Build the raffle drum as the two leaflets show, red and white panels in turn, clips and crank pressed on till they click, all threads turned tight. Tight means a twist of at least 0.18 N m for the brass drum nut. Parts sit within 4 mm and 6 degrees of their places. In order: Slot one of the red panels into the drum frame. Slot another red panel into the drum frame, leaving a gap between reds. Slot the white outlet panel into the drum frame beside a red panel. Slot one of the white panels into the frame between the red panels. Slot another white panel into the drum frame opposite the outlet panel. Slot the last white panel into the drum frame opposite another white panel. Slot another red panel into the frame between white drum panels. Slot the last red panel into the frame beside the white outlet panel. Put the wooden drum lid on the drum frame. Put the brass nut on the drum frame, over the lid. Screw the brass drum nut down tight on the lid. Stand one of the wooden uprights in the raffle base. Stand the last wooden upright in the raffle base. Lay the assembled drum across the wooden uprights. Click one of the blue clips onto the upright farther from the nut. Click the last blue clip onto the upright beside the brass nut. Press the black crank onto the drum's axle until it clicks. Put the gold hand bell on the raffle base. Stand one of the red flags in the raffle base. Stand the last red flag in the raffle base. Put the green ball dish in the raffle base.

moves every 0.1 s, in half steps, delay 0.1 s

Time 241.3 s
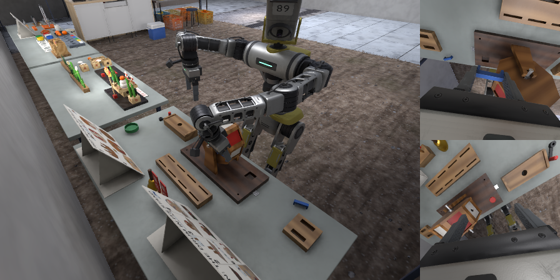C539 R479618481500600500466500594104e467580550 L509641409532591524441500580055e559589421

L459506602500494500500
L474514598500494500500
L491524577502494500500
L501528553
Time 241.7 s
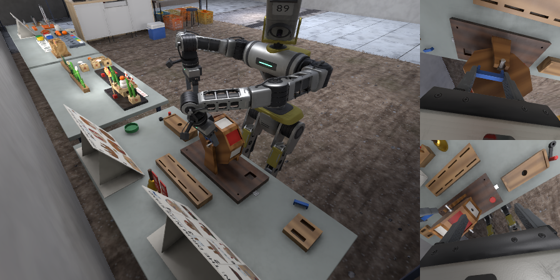C539 R479618481500600500466500594104e467580550 L500641430532592525437501578055e554589427

L502526526
L501520508
hold
hold
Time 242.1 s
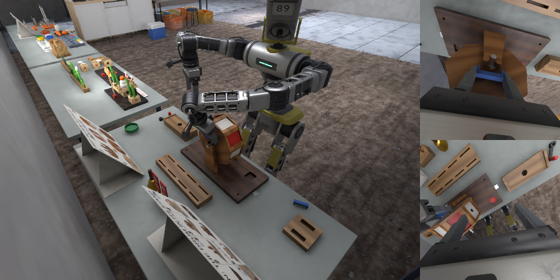C539 R479618481500600500466500594104e467580550 L500647438531591526436500577055e554592426

hold
hold
hold
hold
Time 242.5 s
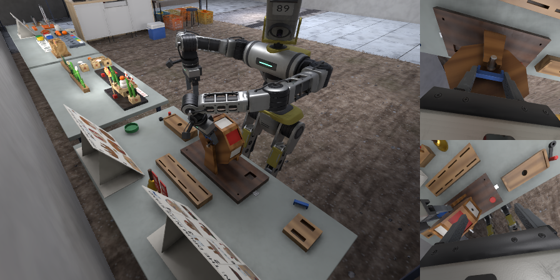C539 R479618481500600500466500594104e467580550 L500647438531591526436500577055e554592426

hold
hold
L500504500
L498508502
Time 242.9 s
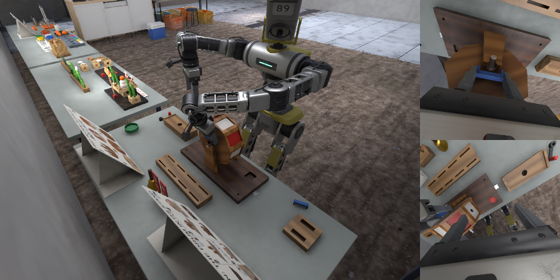C539 R479618481500600500466500594104e467580550 L500647437531591526436500577055e554592426

L498512502
L498512502
L500510500
L500510500
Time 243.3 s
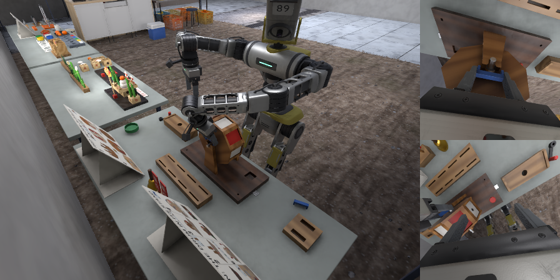C539 R479618481500600500466500594104e467580550 L499649438531591526436500577055e554593426

L500510500
L500512500
L500512500
L500510500
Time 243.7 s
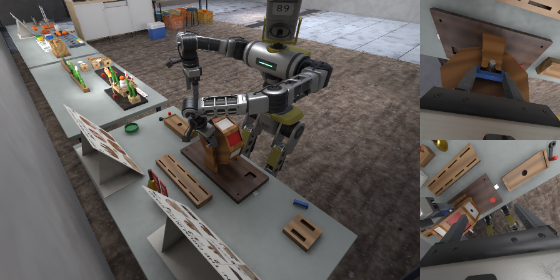C539 R479618481500600500466500594104e467580550 L500651438531591526436500577055e554595426

L500510500
L500510502
L502516502
L502520502
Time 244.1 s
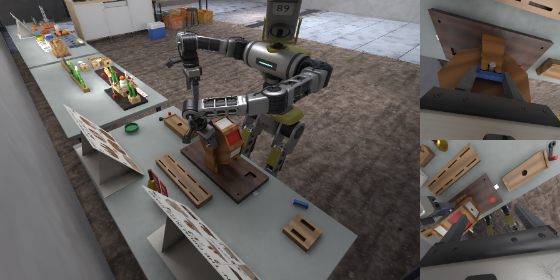C539 R479618481500600500466500594104e467580550 L499653438531591526436500577055e554595426

L505524503
L505528503e502504498
L502530502e500506500
L498502498e498506502
